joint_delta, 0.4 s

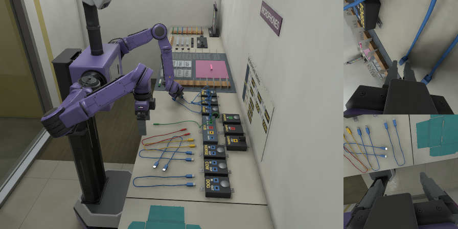R joints 78 98 129 120 -14 -147 86, 346 -429 330, 0 0 -100, 0 -100 0, 94. L joints 116 17 12 112 -93 -75 69, 466 380 29, 28 70 -65, -63 -38 -68, 19. Torso joints 766. Base. Camera 508 -1311 951, -5 84 -54, 100 6 0

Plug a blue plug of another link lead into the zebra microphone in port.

R499499501500502498503500 L530512539466670475311531 B500500500
